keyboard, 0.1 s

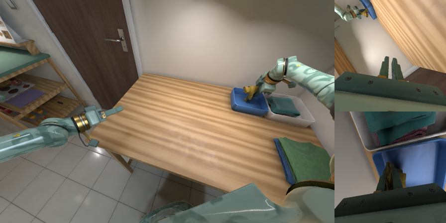R 537 434 529, 11 94 31, -30 33 -89, 12. L -206 351 320, 68 25 69, -64 66 39, 9. Base. Head -17 49. Camera 509, 0 75 66, 100 0 0

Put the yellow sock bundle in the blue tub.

R> a1 f9 s4 x5
